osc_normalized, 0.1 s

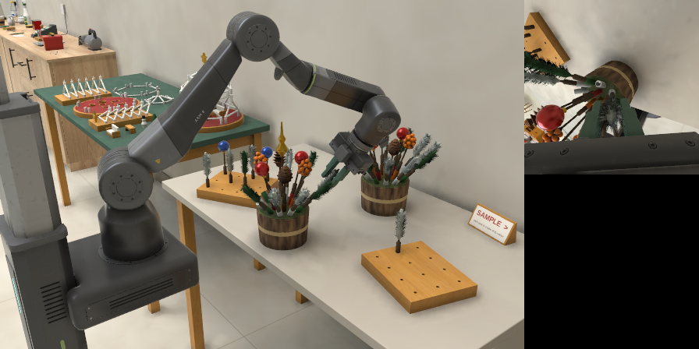R 573 -132 193, -29 49 -82, 1 -86 -51, 25. Base. Camera -312 -1103 756, 52 76 -39, 82 -57 -3

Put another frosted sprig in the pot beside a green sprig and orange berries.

[0.000, 0.001, -0.003, 0.000, 0.000, 0.000, 0.14, 0.000, 0.000, 0.000]
